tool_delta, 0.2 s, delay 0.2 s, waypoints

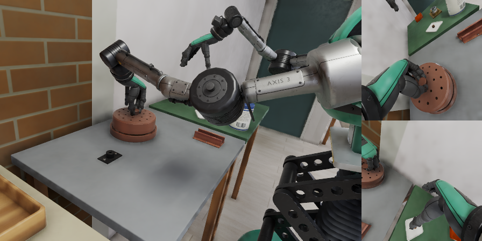R 80 140 919, 0 100 -1, -86 0 51, 96, tips 15 -12 123, 21 106 124, 4 106 125, -13 107 122, -28 104 102. L -114 289 740, 0 100 2, -35 2 -94, 16, tips 15 -30 124, 22 -62 126, 4 -62 125, -13 -56 122, -28 -58 110. Camera 372, 6 38 92, 99 -15 0

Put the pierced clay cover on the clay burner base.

R500500500500499500500 L501500509500500500486t503474490i498518493m500508497r500499500
